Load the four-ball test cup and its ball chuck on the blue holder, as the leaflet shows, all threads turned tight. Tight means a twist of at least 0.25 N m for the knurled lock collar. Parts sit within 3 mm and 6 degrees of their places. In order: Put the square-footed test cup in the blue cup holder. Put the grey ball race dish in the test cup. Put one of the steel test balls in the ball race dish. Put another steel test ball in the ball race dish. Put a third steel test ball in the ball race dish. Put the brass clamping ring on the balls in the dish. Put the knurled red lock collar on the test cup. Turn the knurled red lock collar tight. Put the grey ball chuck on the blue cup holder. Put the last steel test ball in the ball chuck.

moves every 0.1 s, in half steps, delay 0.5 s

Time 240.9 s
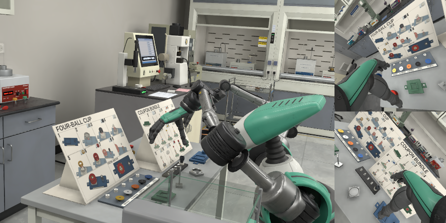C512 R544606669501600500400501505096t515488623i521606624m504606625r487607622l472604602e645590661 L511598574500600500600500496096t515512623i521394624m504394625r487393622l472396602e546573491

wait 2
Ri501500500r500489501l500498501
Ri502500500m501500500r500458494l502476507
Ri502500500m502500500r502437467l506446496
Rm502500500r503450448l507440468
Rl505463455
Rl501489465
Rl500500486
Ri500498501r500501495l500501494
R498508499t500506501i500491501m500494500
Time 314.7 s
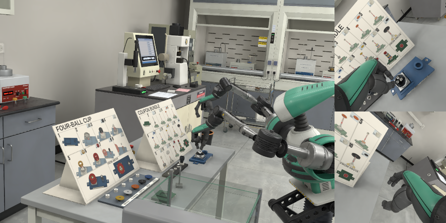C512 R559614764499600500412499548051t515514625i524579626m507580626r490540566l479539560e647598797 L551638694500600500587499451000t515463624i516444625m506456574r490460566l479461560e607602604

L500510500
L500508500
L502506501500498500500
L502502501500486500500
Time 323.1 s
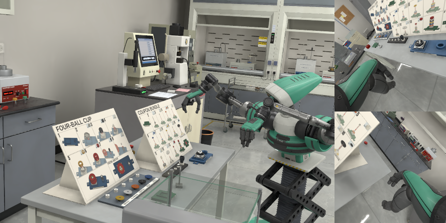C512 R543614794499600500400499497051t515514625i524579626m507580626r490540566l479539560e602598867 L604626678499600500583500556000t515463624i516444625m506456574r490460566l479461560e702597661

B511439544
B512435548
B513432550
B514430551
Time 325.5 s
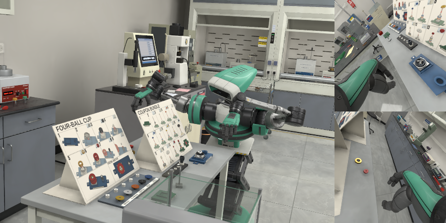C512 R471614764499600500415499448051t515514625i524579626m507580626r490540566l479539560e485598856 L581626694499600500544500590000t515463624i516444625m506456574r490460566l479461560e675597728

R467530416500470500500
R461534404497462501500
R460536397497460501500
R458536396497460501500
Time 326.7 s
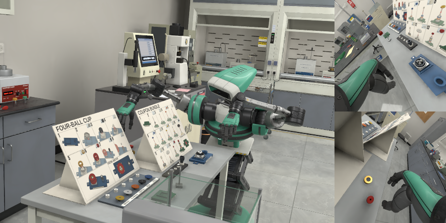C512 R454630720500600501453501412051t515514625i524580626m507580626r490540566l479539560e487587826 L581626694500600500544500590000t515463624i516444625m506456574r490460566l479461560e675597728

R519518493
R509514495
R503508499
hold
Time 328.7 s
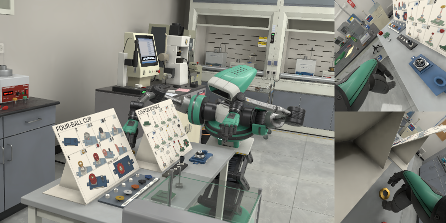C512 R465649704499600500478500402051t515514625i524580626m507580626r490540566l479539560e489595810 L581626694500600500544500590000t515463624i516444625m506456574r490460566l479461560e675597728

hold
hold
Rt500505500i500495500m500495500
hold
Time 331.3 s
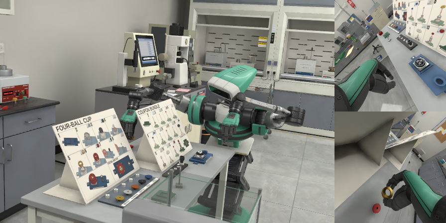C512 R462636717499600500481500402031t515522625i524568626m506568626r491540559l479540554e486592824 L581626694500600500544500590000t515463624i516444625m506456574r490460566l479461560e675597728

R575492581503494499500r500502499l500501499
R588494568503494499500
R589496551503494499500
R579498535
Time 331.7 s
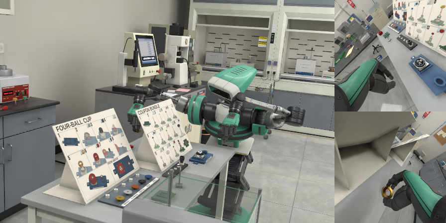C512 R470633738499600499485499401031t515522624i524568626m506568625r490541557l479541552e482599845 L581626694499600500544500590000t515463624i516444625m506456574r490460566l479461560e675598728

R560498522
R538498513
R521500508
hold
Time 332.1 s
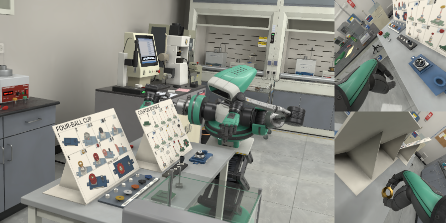C512 R485631755500600499488499401031t515522624i524568626m506568625r490543556l478542551e482614858 L581626694500600500544500590000t515463624i516444625m506456574r490460566l479461560e675598728

R502498501500498500500
R500498500
hold
Rt500513498m500496499 B500502498
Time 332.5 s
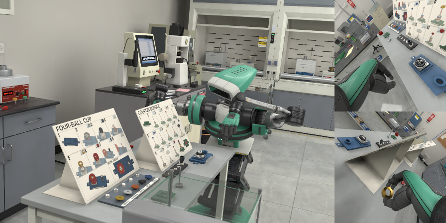C512 R498631760500600500490500401031t515522624i524568626m506568625r490543556l478542551e483618860 L581626694500600500544500590000t515463624i516444625m506456574r490460566l479461560e675597728

B499509492
B498518483
B497527474
B496536466
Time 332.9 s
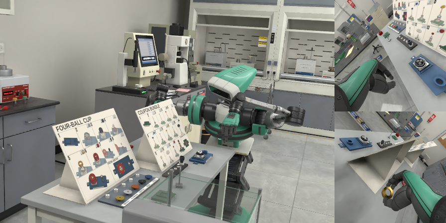C512 R499631761500600500490500400031t515522624i524568626m506568625r490543556l478542551e483618860 L581626694500600500544500590000t515463624i516444625m506456574r490460566l479461560e675597728

B496544458
B496551451
B496557446
B495562441
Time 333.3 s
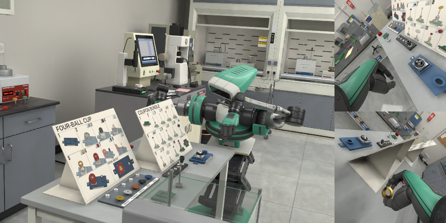C512 R499631762500600500488500401031t515522625i524568626m506568625r490543556l478542551e486618862 L580626694500600500546500589000t515463624i516444625m506456574r490460566l479461560e676597725

B495565437
R503498499 B496567435
B496568435
B496567436
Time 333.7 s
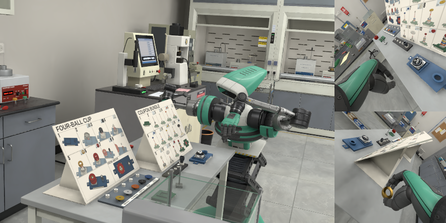C512 R508631771500600500477500403031t514522625i524568626m506568625r490543556l478542551e506618871 L581626693500600500556500583000t515463624i516444625m506456574r490460566l479461560e678597714

B495564438
B495561441
B496556446
B496550452
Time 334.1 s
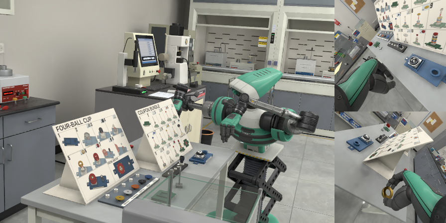C512 R523631781500600500460500408031t514522625i524568626m506568625r490543556l478542551e539618880 L581626692500600500570500572000t515463624i516444625m506456574r490460566l479461560e680597695

B496543459
B496535466
B498526474
B498517483
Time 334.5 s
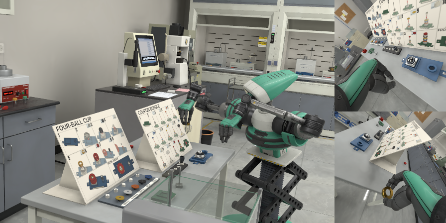C512 R539631789500600500444500417031t514522625i524568626m506568625r490543556l478542551e572618884 L580626691500600500581500558000t515463624i516444625m506456574r490460566l479461560e678597676

B499508492
B501506495
B505511490
B510521479
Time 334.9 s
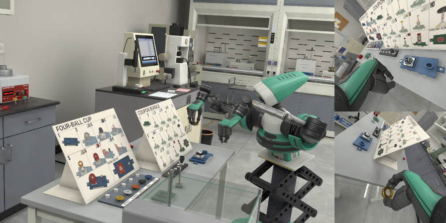C512 R551631792500600500434500425031t514522625i524568626m506568625r490543556l478542551e596618882 L579626690500600500588500547000t515463624i516444625m506456574r490460566l479461560e675597663

B515530470
B519538462
B522545455
B525551448
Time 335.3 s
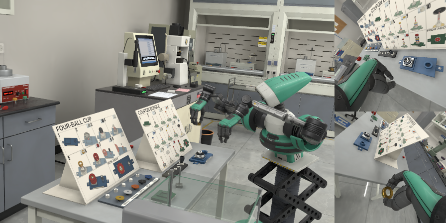C512 R554631793500600500432500427031t514522625i524568626m506568625r490543556l478542551e602618881 L579626690500600500590500545000t515463624i516444625m506456574r490460566l479461560e674597659

B528556442
B531560438
B533563436
B534564435
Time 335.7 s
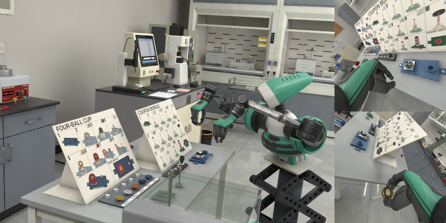C512 R556631791500600500426500433031t514522625i524568626m506568625r490543556l478542551e610618876 L572626687500600500593500537000t515463624i516444625m506456574r490460566l479461560e665597649

B533564434
B532562436
Rt502513497i499491498 B531560439
B529556443
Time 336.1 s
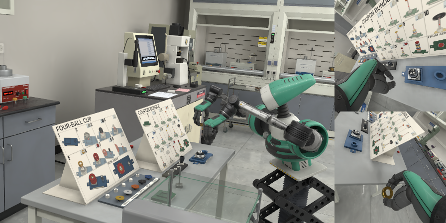C512 R559631788500600500416500445031t514522625i524568626m506568625r490543556l478542551e627618863 L559625682500600500598500522000t515463624i516444625m506456574r490460566l479461560e644597630

B526551447
B522545454
B518538462
B514530470
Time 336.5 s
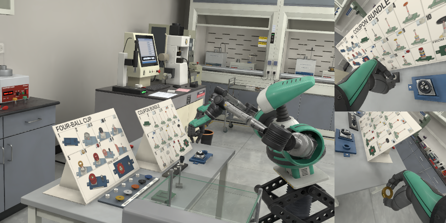C512 R562631783500600500407500462031t514522625i524568626m506568625r490543556l478542551e643618844 L542626679500600500600500503000t515463624i516444625m506456574r490460566l479461560e616597612

B510521478
B506512488
hold
hold
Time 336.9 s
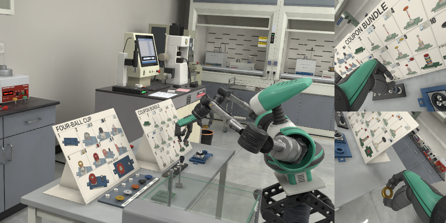C512 R564631779500600500403500477031t515522624i524568626m506568625r490543556l478542551e653618827 L527626679500600501599500488000t515463624i516444625m506456574r490460566l479461560e590597602

hold
hold
hold
hold
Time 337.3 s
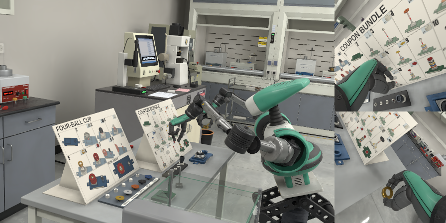C512 R564631777500600500401500483031t515522624i524568626m506568625r490543556l478542551e656618819 L521626680500600501598500481000t515463624i516444625m506456574r490460566l479461560e579597599

hold
hold
Lt500501500i500498501m500500501
Lt499510502i500489502m499500505
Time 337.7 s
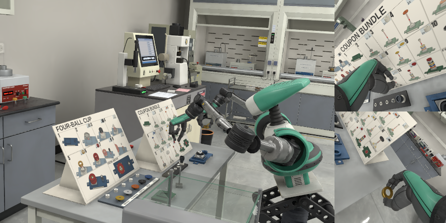C512 R565631777500600500401500483031t515522624i524568626m506568625r490543556l478542551e656618819 L522626680500600500598500481000t515463624i516444625m506456574r490460566l479461560e579597599

Lt499527503i501474503m498491530
Lt500535501i503464500m499464547
Lt501532498i505470498m500441540
Lt501523496i506483498m502449519
Lt500515496i505489497m502472503
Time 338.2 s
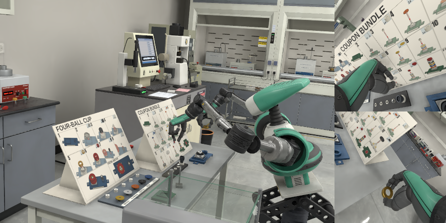C512 R565631777500600500401500483031t515522624i524568626m506568625r490543556l478542551e656618819 L522626680500600500598500481000t515463625i516442626m506457575r490460566l479461560e579597598

Lt500509498i503492498m501490500
hold
hold
Li500496499
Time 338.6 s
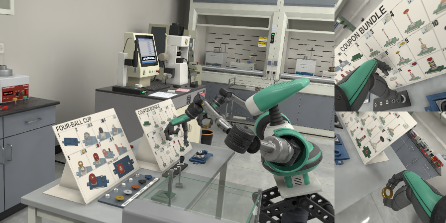C512 R565631777500600500401500483031t515522624i524568626m506568625r490543556l478542551e656618819 L522626680500600500598500481078t515501626i520404627m505412625r490460566l479461560e579597598

Lt500495502i500499500m500501500
L501492494t500488502i500507501m500506500
L500480487t500489501i500512501m500511500
L496476465500496500500t500489500i500513500m500511500
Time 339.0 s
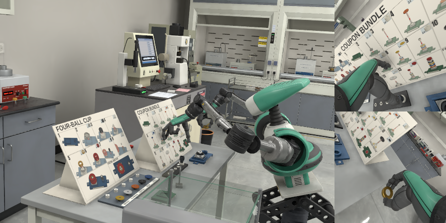C512 R565631777500600500401500483031t515522624i524568626m506568625r490543556l478542551e656618819 L522626680500600500598500481096t515512623i524396625m506394625r490460566l479461560e579597598

L495482440500490500500t500499501i500499500m500499500
L493490415500484500500t500499500i500499500m499500500r500499498l500500498
L490494398500480500500t500507498i500503500m500504500r500499500l500501500e538512447
L490498389500478500500t500501499i500503500m500504500e543512447
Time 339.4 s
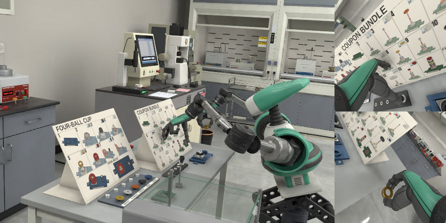C512 R564631777500600500401500483031t515522624i524568626m506568625r490543556l478542551e656618819 L522625679500600500598500481092t515506624i524400626m506398625r490460566l479461560e579597598

L490500389498478499500i500503500m500505500r500500501l500500501e543514450
L490500389498478499500t500497500e541518455
L490498389500478500500t500497500e540514461
L491500387500476500500t500497500
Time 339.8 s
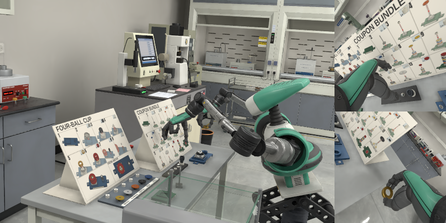C512 R564631777500600500401500483031t515522624i524568626m506568625r490543556l478542551e656618819 L520622666500600501599500489081t515500626i524405626m506403626r490460565l479461559e583598592

L490500389498476499500t500497500
R498500490 L490500389498478499500t499500500m500501500
R496500476 L492500390498478499500t500496500i500502500m500504500r500500498l500500498
R493500455500498500500 L491500387500478500500t500499500i500500499m501500500r500501500l500500499
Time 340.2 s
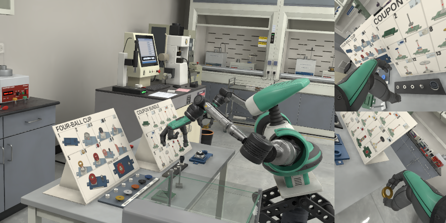C512 R564631777500600500401500483031t515522624i524568626m506568625r490543556l478542551e656618819 L518622643500600501600500505076t515500625i524409626m506409626r490459566l479461560e592601582

R491500438500496500500 L490500389500476500500t500498500i500501500m500501500
R487500423500494500500 L490500389497476501500t500501500i500499500m500498500r500500501l500500501
R483500408500492500500 L491500392498478499500
R482502401500490500500 L491498392500478500500e519500493
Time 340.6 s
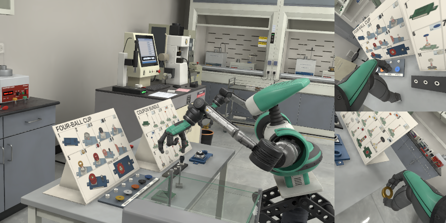C512 R564631776500600500401500483031t515522624i524568626m506568625r490543556l478542551e656617819 L516622620500600501598500521073t515498625i524410626m506410626r490459566l479461560e600605575

R482502397499490502500e450418470 L492498390500478500500
R484500398497490501500 L492498390497478501500
R483502399497490501500 L490502389498478499500
R481500398499490502500 L490502389497476501500
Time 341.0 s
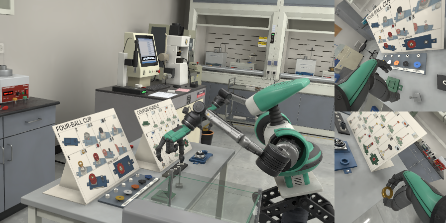C512 R562631763500600500402500480031t515522624i524568626m506568625r490543556l478542551e652607818 L513622597500600500593500537071t515496625i524410626m506410626r490460566l478461559e605608571

R482500397499490502500 L491506392499476502500
R482500397499490502500 L492518395499478502500
R483502399497490501500e437456437 L491534401498478499500e494498504
R484504411498492499500e440472443 L493550421498480499500
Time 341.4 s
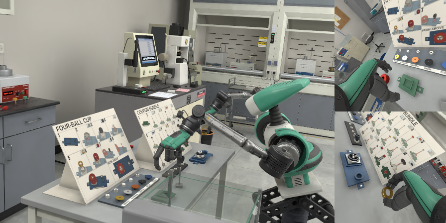C512 R558632742500600500404500473031t515522624i524568626m506568625r490543556l478542551e642589811 L511621575500600500586500551072t515497625i524410626m506410626r490460566l478461560e608609570

R486504425498492499500e443492458 L495556449497482501500
R489506444e450510474 L498556471497488501500
R493506459e458518487 L499540484499492502500
R497506474499498502500e469518495 L499526493
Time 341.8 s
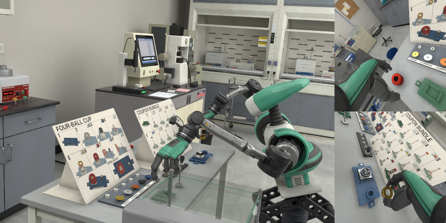C512 R555633721500600501406500467031t515522624i524568626m506568625r490543556l478542551e630575799 L509624552500600501576500564072t515497625i524410626m506410626r490460566l478461560e606609570

R498502486e481514498 L499514497500498500500
R499502493e488512501 L501508498
Re489514504 L502504501
R500500500 L502500501
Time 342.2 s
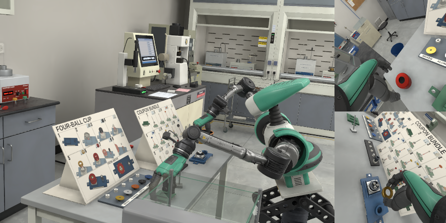C512 R552634706501600500407501462031t515522624i524568626m506568625r490543556l478542551e618572790 L508635542500600500569500572072t515497625i524410626m506410626r490460566l478461560e606611570

hold
hold
hold
L500500500
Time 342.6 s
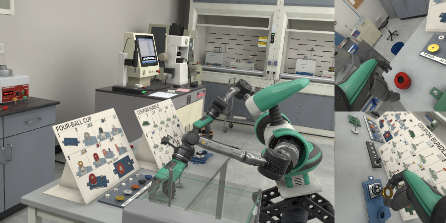C512 R552635703500600500408500462031t515522624i524568626m506568625r490543556l478542551e613575789 L508639541500600500568500574072t515497625i524410626m506410626r490460566l478461560e606612570

R501498498
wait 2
R502506492
R501512483
R501520474e475510486
R500522471e466524488
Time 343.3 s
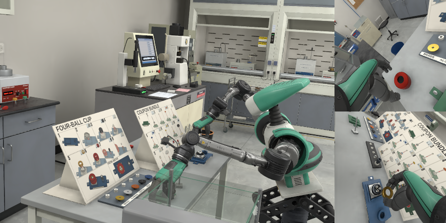C512 R552635703500600500408500462031t515522624i524568626m506568625r490543556l478542551e612576789 L508639541500600500568500574072t515497625i524410626m506410626r490460566l478461560e607612570

R500522476e465532495
R500518487499502502500e471534500 L500498500
R501514494e480530504
R501510498e489522506
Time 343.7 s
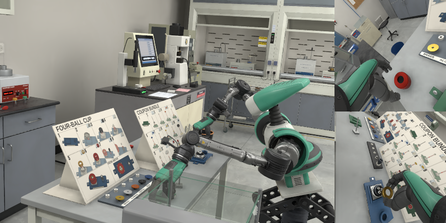C512 R552637700500600500408500462031t515522624i524568626m506568625r490543556l478542551e611576788 L508639541500600500568500574072t515497625i524410626m506410626r490460566l478461560e607612570

hold
R500500500
hold
hold
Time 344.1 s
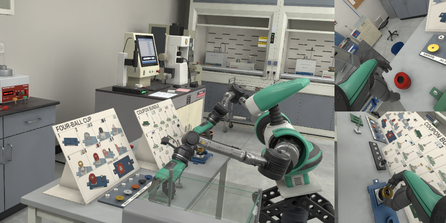C512 R552641696500600500407500462031t515522624i524568626m506568625r490543556l478542551e604582786 L508639541500600500568500574072t515497625i524410626m506410626r490460566l478461560e607612570

hold
R502502501
R502502501501498498500
R502502501
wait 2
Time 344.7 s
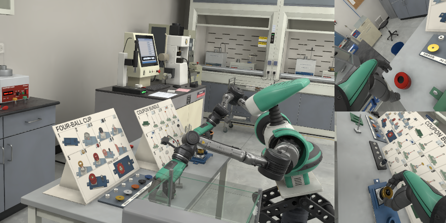C512 R552643696499600500407499462031t515522624i524568626m506568625r490543556l478542551e603584787 L508639541500600500568500574072t515497625i524410626m506410626r490460566l478461560e607612570

hold
R500500500
hold
R502502501
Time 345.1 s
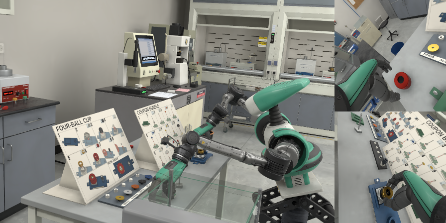C512 R552643696500600500408500461031t515522624i524568626m506568625r490543556l478542551e603585787 L508639541500600500568500574072t515497625i524410626m506410626r490460566l478461560e607612570

hold
hold
R500500500
hold
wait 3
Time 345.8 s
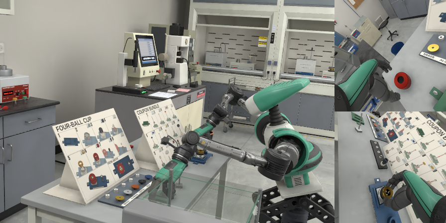C512 R552644696500600500408500461031t515522624i524568626m506568625r490543556l478542551e603585787 L508639541500600500568500574072t515497625i524410626m506410626r490460566l478461560e607612570

hold
hold
hold
hold
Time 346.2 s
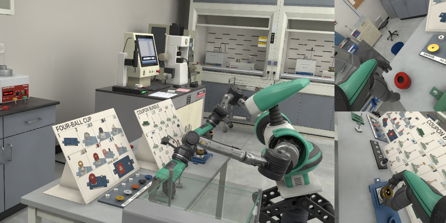C512 R552644696500600500408500461031t515522624i524568626m506568625r490543556l478542551e603585787 L508639541500600500568500574072t515497625i524410626m506410626r490460566l478461560e607612570

hold
hold
hold
Rt501508499i499494499m501497499
